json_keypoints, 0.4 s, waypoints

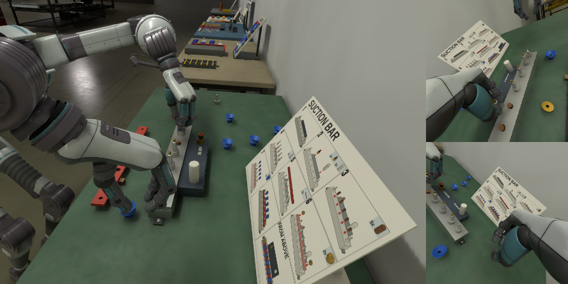R 869 -207 183, 0 0 -100, 81 59 0, 18, tips 21 39 153, 34 77 154, 9 77 154. L 761 186 117, 0 1 -100, -91 42 0, 0, tips 21 -46 152, 34 -69 155, 8 -63 153. Base. Camera 1069 -444 497, -25 80 -54, 94 33 5
{"right": {"points": [868.2, -206.7, 302.7, 853.2, -218.3, 182.7, 883.9, -195.7, 182.7], "thumb": [21.1, 38.6, 152.8], "index": [33.9, 77.2, 154.4], "middle": [8.6, 77.1, 154.4]}, "left": {"points": [761.5, 184.3, 237.2, 752.4, 189.9, 117.3, 770.5, 181.5, 117.2], "thumb": [21.0, -45.8, 152.4], "index": [34.1, -68.9, 154.6], "middle": [8.3, -63.1, 153.2]}, "base": [0.0, 0.0, 0.000]}

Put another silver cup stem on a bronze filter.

{"right": {"points": [867.8, -206.6, 303.4, 852.9, -218.2, 183.3, 883.7, -195.5, 183.4], "thumb": [21.1, 38.1, 152.8], "middle": [8.6, 77.1, 154.5]}, "left": {"points": [757.2, 163.6, 227.9, 748.3, 168.5, 107.9, 766.5, 160.0, 107.9], "thumb": [23.0, -51.9, 150.4], "index": [32.1, -60.9, 151.6], "middle": [9.5, -64.2, 154.3]}, "base": [-0.1, 0.0, 0.000]}
